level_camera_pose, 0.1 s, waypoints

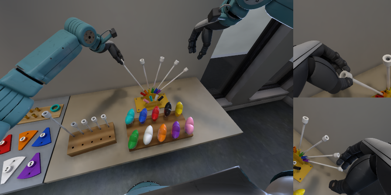R 193 204 419, 0 100 0, -22 0 97, 36, tips 15 21 124, 24 72 125, 7 73 125. L -130 291 512, 44 89 10, 22 0 -97, 11, tips 16 -32 124, 24 -58 125, 6 -59 125. Base. Head -13 48. Camera 626, 0 74 67, 100 0 0
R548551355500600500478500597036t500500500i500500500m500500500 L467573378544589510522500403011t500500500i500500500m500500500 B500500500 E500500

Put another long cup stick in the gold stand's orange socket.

R548551355501600500478500598036i500499500m500499500 L468573379544589510522500402000t502486496i499506498m500507497 E503499
